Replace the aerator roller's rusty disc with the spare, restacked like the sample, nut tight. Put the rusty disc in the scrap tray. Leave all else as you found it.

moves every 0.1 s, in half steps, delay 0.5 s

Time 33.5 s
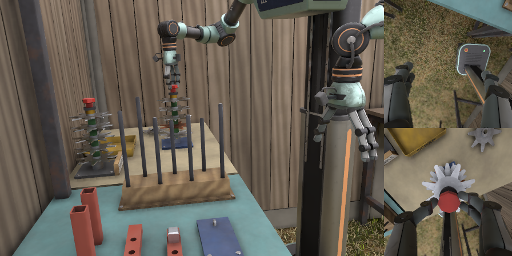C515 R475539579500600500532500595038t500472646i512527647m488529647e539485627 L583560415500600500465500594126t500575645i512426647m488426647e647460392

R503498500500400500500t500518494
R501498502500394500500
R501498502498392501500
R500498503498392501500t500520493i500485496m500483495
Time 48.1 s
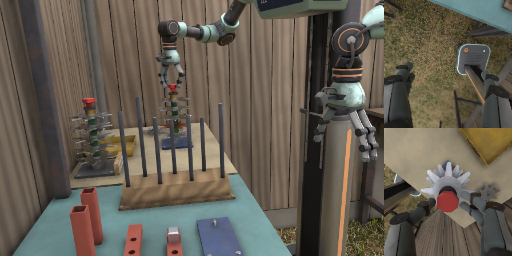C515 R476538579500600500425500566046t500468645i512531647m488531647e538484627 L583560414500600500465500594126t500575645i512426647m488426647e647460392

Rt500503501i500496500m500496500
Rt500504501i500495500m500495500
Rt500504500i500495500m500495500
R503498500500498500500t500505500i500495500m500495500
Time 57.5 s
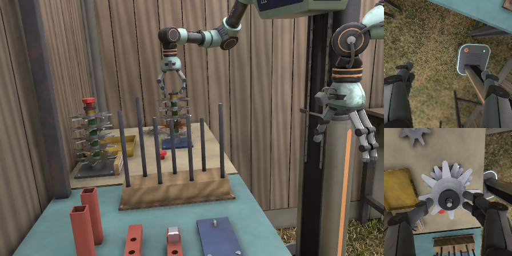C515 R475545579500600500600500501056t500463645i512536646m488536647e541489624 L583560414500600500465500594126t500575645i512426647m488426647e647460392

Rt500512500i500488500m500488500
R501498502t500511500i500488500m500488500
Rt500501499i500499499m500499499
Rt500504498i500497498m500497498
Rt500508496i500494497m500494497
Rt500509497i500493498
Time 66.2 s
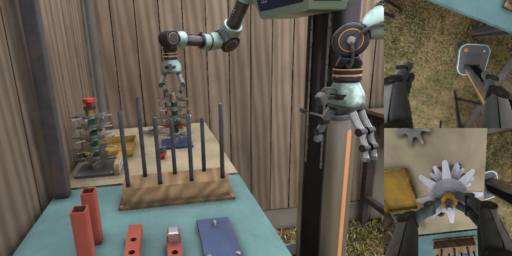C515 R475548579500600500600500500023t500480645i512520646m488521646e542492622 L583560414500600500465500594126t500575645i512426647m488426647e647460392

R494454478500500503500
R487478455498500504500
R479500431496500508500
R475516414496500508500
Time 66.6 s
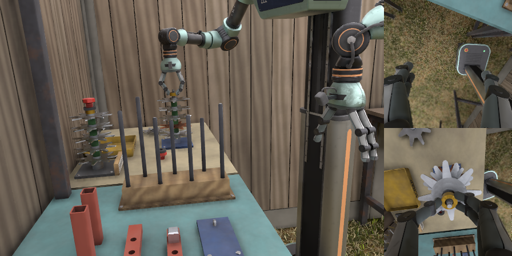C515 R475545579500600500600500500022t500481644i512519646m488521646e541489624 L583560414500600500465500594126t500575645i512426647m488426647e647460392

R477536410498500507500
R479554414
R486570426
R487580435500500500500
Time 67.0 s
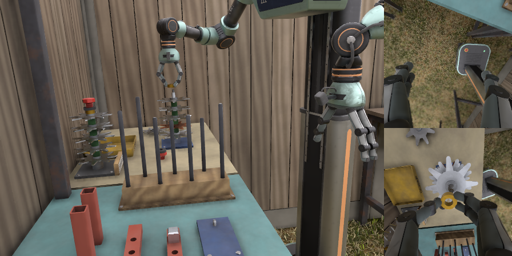C515 R474536576498600500600502500022t500480645i512518646m488520646e537490622 L583560415500600500465500594126t500575645i512426647m488426647e647460392

R488586447502500499500
R487590452502500499500
R489592458502500496500
R491584464502500496500
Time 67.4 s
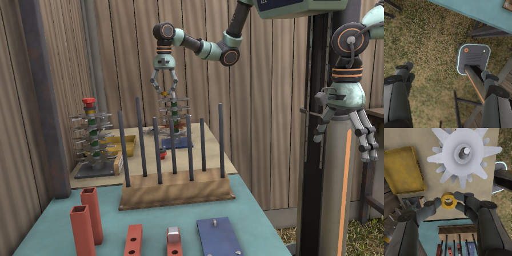C515 R468543556494600497600506500022t500480645i512518646m488520646e539509593 L583560414500600500465500594126t500575645i512426647m488426647e647460392

R492580469502500496500
R492570476
R494562482502500499500
R497556485
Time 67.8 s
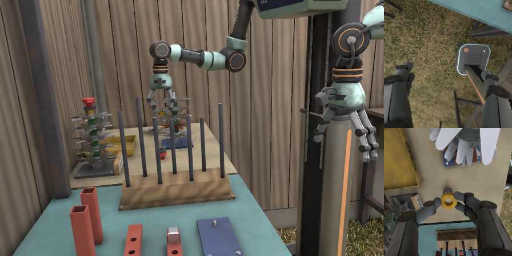C515 R465562543495600498600505501022t500480645i512518646m488520646e541514573 L583560414500600500465500594126t500575645i512426647m488426647e647460392

R497546490
R499538496499500498500
R500530497t500509497i500494499
R500520500
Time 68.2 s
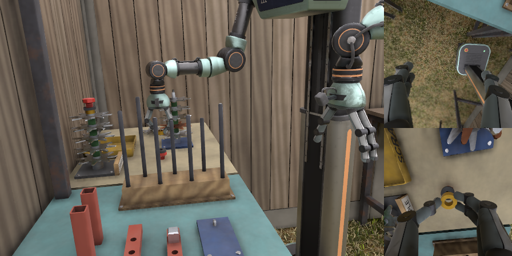C515 R463579536499600500600501501022t500480645i512518646m488520646e538514563 L583560414500600500465500594126t500575645i512426647m488426647e647460392

R501510502
hold
R502502503
hold
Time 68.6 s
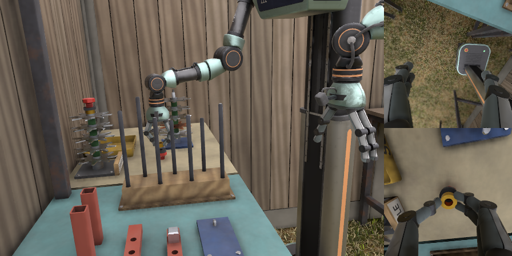C515 R462590533500600500600500501022t500480645i512518646m488520646e535512559 L583560414500600500465500594126t500575645i512426647m488426647e647460392

hold
hold
Rt500507498i500496499m500494498
R502500503t500502499i500498499m500498499
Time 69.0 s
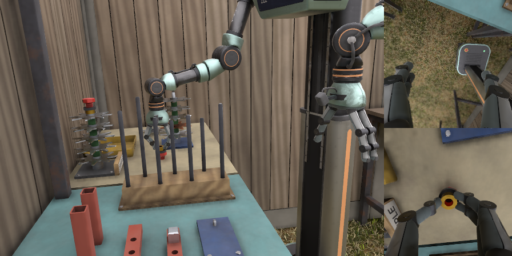C515 R462593533500600500600500501022t500480645i512518646m488520646e534512559 L583560414500600500465500594126t500575645i512426647m488426647e647460392

Rt500499500i500501500m500501500
R502498503t500498500i500502500m500502500
R502490503t500497500i500504500m500503500
R502478503t500496500i500505500m500504500
R503462510501504502500t500488500i500513500m500512500
R503450520501506502500t500480500i500520500m500519500
R502438526501506502500t500474500i500526500m500525500
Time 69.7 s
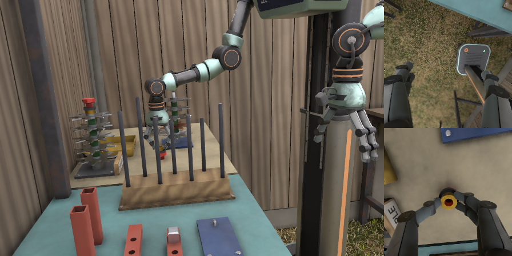C515 R462593533500600500600500501024t500479645i512519646m488521646e534512559 L583560414500600500465500594126t500575645i512426647m488426647e647460392

R504430529501508502500t500473500i500528500m500528500
R508428531503508500500t500475500i500526500m500525500
R511430532502508499500
R515428534500508500500
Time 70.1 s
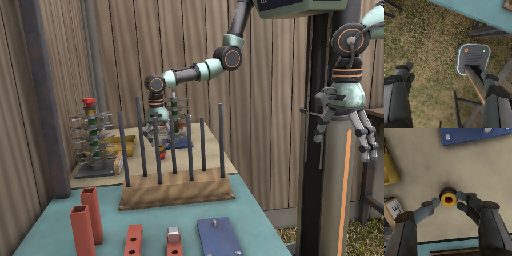C515 R462589534500600500600500500034t500474645i512524646m488526646e535513560 L583560414500600500465500594126t500575645i512426647m488426647e647460392

R518430534501510502500t500496500
R523434535503510500500
R525436538502510499500t500499500
R529440543500510500500
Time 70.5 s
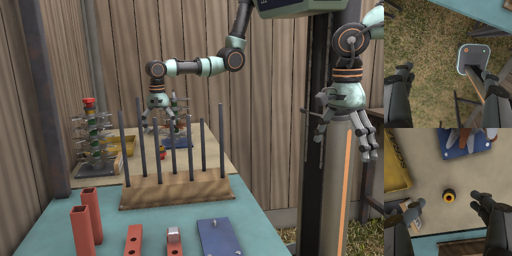C515 R463575539498600502600502495095t500444646i512555647m488556647e539514565 L583560414500600500465500594126t500575645i512426647m488426647e647460392

R529446550500512500500
R530456558499512498500
R530466565499512498500
R527478572497512500500
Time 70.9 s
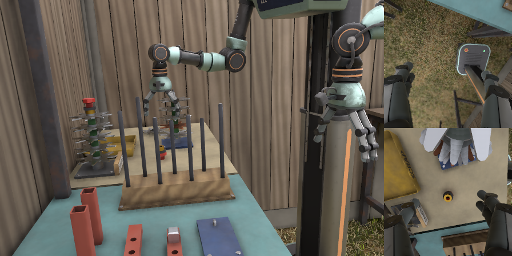C515 R466560546498600503599503488112t500434646i512564647m488564647e541514573 L583560414500600500465500594126t500575645i512426647m488426647e647460392

R521490574496512498500
R516498573498510497500
R511504566498508497500
R506510550497506500500
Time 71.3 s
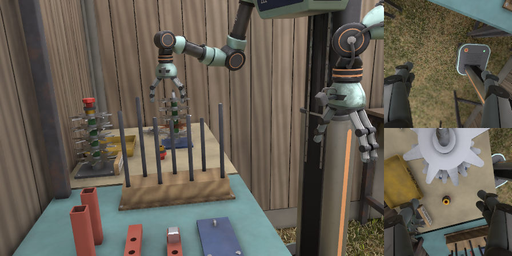C515 R472549556498600503598503480113t500434645i512564647m488564647e543512588 L583560414500600501465499594126t500575645i512426647m488426647e647460392

R501514532497504500500
R500524517
R502532506
R503534500
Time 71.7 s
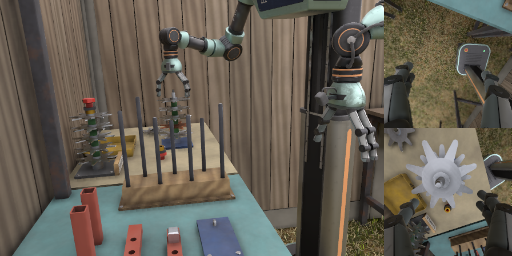C515 R477546571499600501596501472113t500434645i512564647m488564647e543501612 L583560414500600500465500594126t500575645i512426647m488426647e647460392

R502530499
R500524500
R500516500
R501508502
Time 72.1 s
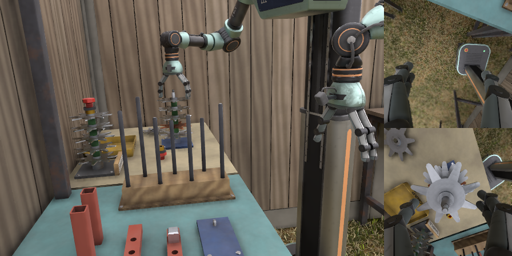C515 R477550579500600500595500469113t500434645i512564647m488564647e544493622 L583560414500600500465500594126t500575645i512426647m488426647e647460392

R503502500
hold
hold
R503498500t500505500i500497500m500497500
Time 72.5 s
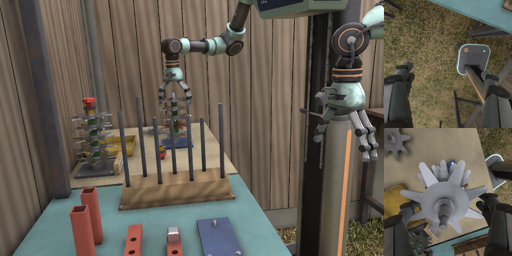C515 R477557578500600500595500469113t500434645i512564647m488564647e546497618 L583560414500600500465500594126t500575645i512426647m488426647e647460392

R504498499t500513500i500489500m500489500
Ri500489500m500489500
R503498500500502500500t500509500i500489500m500489500
Rt500505500i500489500m500489500
Rt500504500i500489500m500489500
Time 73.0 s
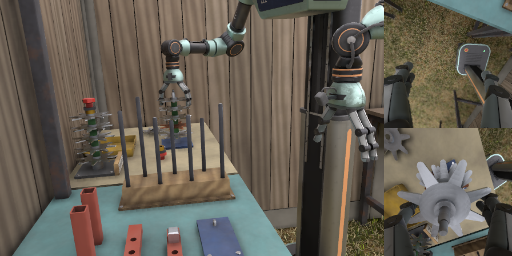C515 R477558578500600500595500469113t500434645i512564647m488564647e547497617 L583560414500600500465500594126t500575645i512426647m488426647e647460392

Rt500505500i500489500m500489500
Rt500497500i500500499m500499500
R501500502t500504501i500497500m500497500
Rt500512501i500494500m500494500
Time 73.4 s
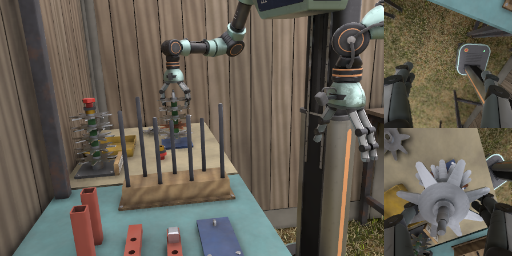C515 R478558578500600500595500468092t500445646i512554647m488554647e547498617 L583560414500600500465500594126t500575645i512426647m488426647e647460392

Rt500516500i500491500m500491500
Rt500517499i500486499m500486499
Rt500517499i500485499m500485499
Rt500515499
hold
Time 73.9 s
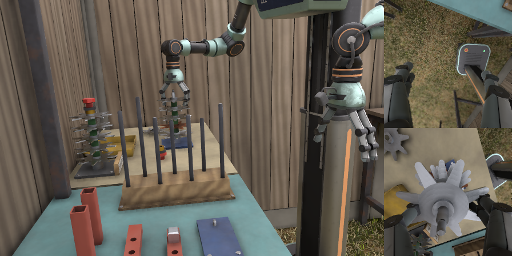C515 R478558578500600500595500468083t500446645i512546646m488546647e547498617 L583560414500600500465500594126t500575645i512426647m488426647e647460392

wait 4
R503496500
R503484500
R503470500
R503452500
R503440500
R503434500
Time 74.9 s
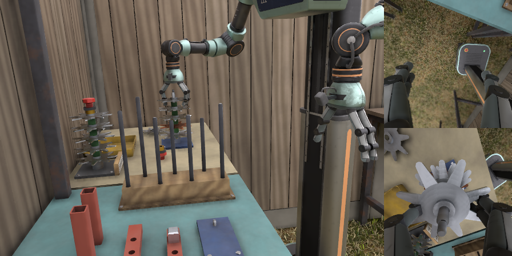C515 R478558578500600500595500468075t500451645i512544646m488543646e547498617 L583560414500600500465500594126t500575645i512426647m488426647e647460392

R500440497
R495456476498500501500
R488472449497500502500
R484488420495500506500
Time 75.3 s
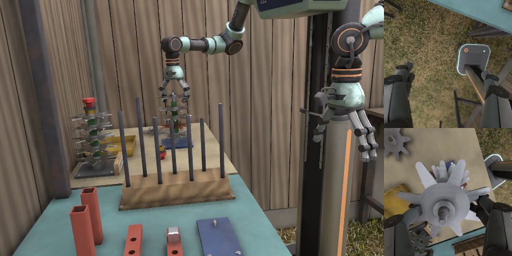C515 R478553578500600500595500468075t500451645i512543646m488543646e545494620 L583560414500600500465500594126t500575645i512426647m488426647e647460392

R481498403493500508500
R479514396493500508500
R479530399494500505500
R480550415495500504500
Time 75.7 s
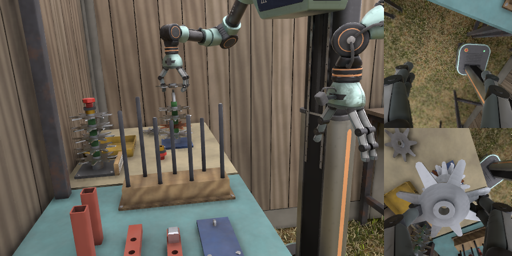C515 R477542577500600500595500468075t500451645i512543646m488543646e541489624 L583560415500600500465500594126t500575645i512426647m488426647e647460392

R481568427
R484586440
R486590453501498502500
R488594467504500499500
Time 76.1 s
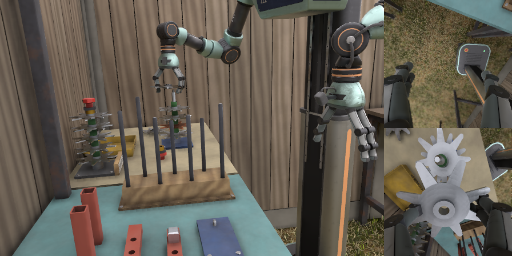C515 R472542558495600495595503468075t500451645i512543646m488543646e541507599 L583560414500600500465500594126t500575645i512426647m488426647e647460392

R488592477506500495500
R490586483506500495500
R491576487506500498500
R493566490506500498500
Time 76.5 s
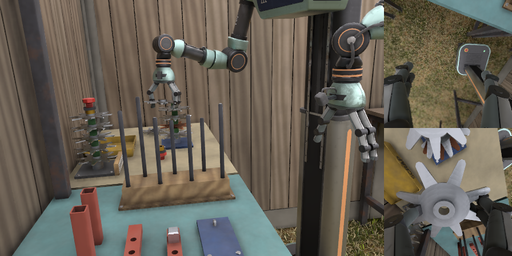C515 R468556541495600493595503468075t500451645i512543646m488543646e543515574 L583560414500600500465500594126t500575645i512426647m488426647e647460392

R495558494505500496500
R498546497
R500538500
R500528503
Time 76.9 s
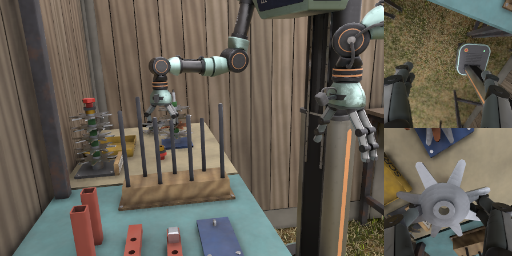C515 R465576535498600497595501468075t500451645i512543646m488543646e541515564 L583560414500600500465500594126t500575645i512426647m488426647e647460392

R500518503
hold
R502500503
hold
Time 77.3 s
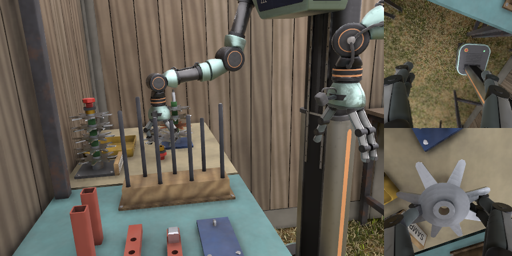C515 R464590532500600500595500469075t500451645i512543646m488543646e537513559 L583560414500600500465500594126t500575645i512426647m488426647e647460392

hold
Rt500507500i500494500m500494500
R501500502t500501500i500500501m500500501
Rt500499500i500501500m500501500
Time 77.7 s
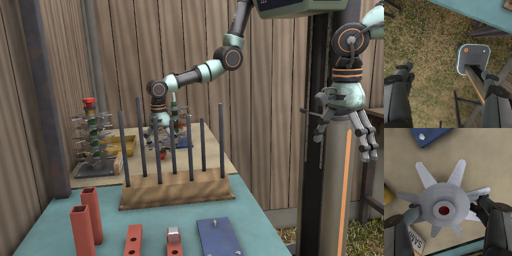C515 R464595533500600500595500468075t500451645i512543646m488543646e535512559 L583560414500600500465500594126t500575645i512426647m488426647e647460392

Rt500498500i500502500m500502500
Rt500497500i500503500m500503500
Rt500493500i500509500m500510500
Rt500484500i500519500m500520500
Rt500482499i500521499m500522499
Rt500489500i500513500m500513500
Rt500499500i500503500m500503500
Rt500504501
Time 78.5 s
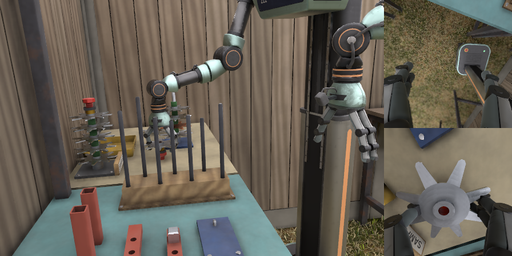C515 R464595533500600500595500468081t500448645i512546646m488546646e535512559 L583560414500600500465500594126t500575645i512426647m488426647e647460392

Rm500497501
R501488502m500498500
R502478503i500499500
R502464503
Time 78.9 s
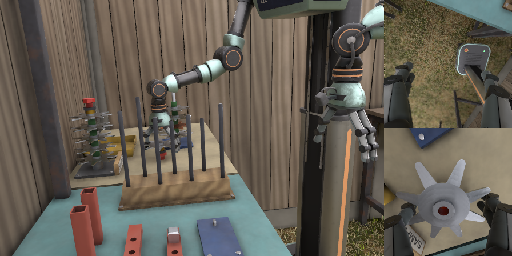C515 R464595533500600500595500468119t500430645i512567646m488567646e535512559 L583560414500600500465500594126t500575645i512426647m488426647e647460392

R501454502
R501456502
R501466502
R501480502
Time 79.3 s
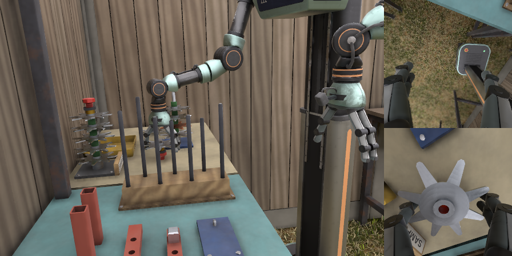C515 R464594532500600500595500468114t500434645i512565646m488565647e536512559 L583560414500600500465500594126t500575645i512426647m488426647e647460392

hold
hold
hold
hold
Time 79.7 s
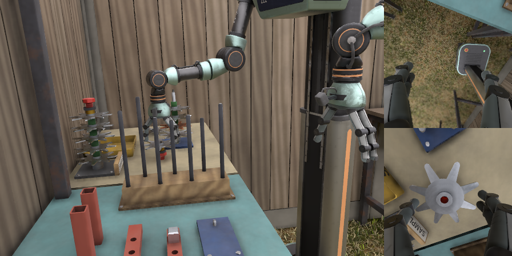C515 R464585533500600500595501469113t500434646i512565646m488564647e538513560 L583560414500600500465500594126t500575645i512426647m488426647e647460392

R503488510t500508500i500491500m500491500
R505474521t500511500i500487500m500488500
R510458537t500511500i500487500m500488500
R515446548t500507500i500487500m500488500
R520436557502500499500t500505500i500487500m500488500
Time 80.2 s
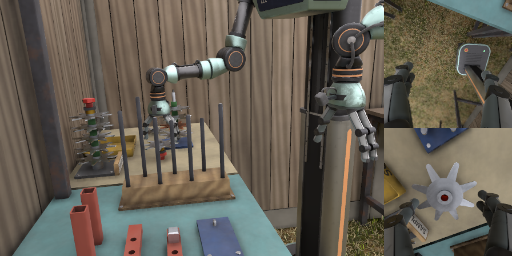C515 R464584533500600500595500468113t500434646i512565646m488564647e538513560 L583560414500600500465500594126t500575645i512426647m488426647e647460392

R524432560t500504500i500487500m500488500
R525432561t500506500i500487500m500488500
R527434564t500508500i500488500m500488500
R525444568t500510500i500490500m500489500
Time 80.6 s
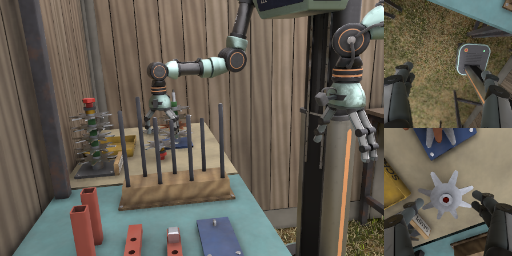C515 R465577538500600500595501468091t500445646i512552646m488553646e540514563 L583560414500600501465499594126t500575645i512426647m488426647e647460392

R522452578t500510500i500495500m500495500
R517466581t500509500i500496500m500495500
R516476583t500512500i500498500
R511488576t500502500i500497500m500497500
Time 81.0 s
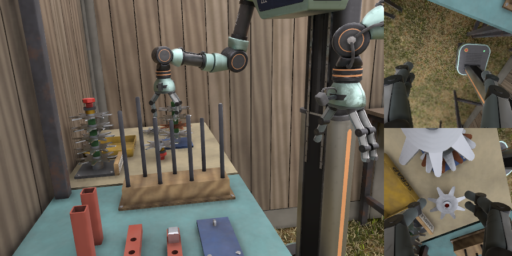C515 R470563550500600501595501468071t500450646i512538646m488539647e543514577 L583560414500600500465500594126t500575645i512426647m488426647e647460392

R507498567498500501500t500506499i500494499m500493499
R504510546t500501500i500500501m500499500
R503518528t500508498i500497499m500496499
R501520512t500503500i500503500m500503500
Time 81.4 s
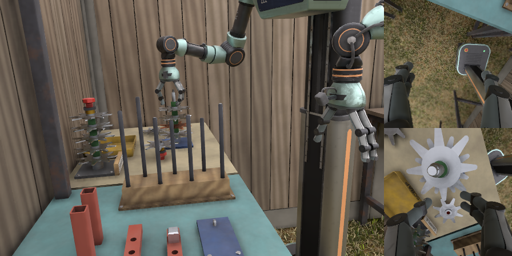C515 R474554566500600501595500469052t500461646i512531646m488531647e544508599 L583560414500600500465500594126t500575645i512426647m488426647e647460392

R501518504i500502500
R503512500500500500500
R503504500
hold
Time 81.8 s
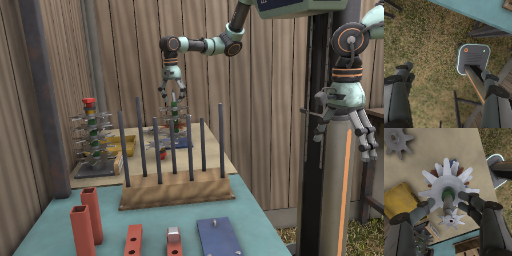C515 R475555578499600500595501468043t500467645i512527646m488527646e545497617 L583560415500600500465500594126t500575645i512426647m488426647e647460392

hold
Rt500508500i500492500m500492500
Rt500512500i500488500m500489500
Rt500512500i500488500m500489500
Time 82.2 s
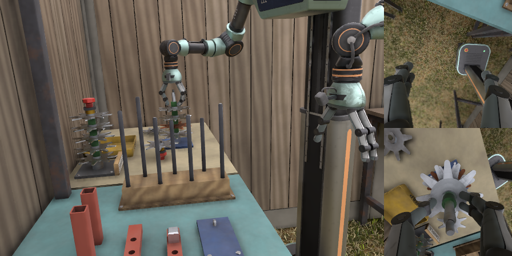C515 R476558579500600500595500468042t500470645i512529646m488529646e546498617 L583560414500600500465500594126t500575645i512426647m488426647e647460392

Ri500493500
R501498502t500505498i500496498m500496499
Rt500512495i500491497m500491497
Rt500519491i500486494m500485494
Rt500519492i500486495m500484494
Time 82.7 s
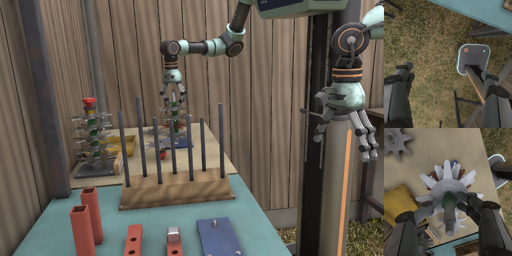C515 R476558579500600500595500468027t500478645i512522647m488522646e546498617 L583560414500600500465500594126t500575645i512426647m488426647e647460392

Ri500486495m500484494
R501496502
R503486500
R503474500
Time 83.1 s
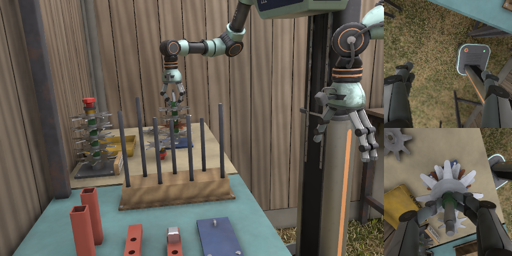C515 R475558579500600500595500468018t500482645i512517646m488519646e546498617 L583560414500600500465500594126t500575645i512426647m488426647e647460392

R503460500
R501446502
R501438502
R501438502
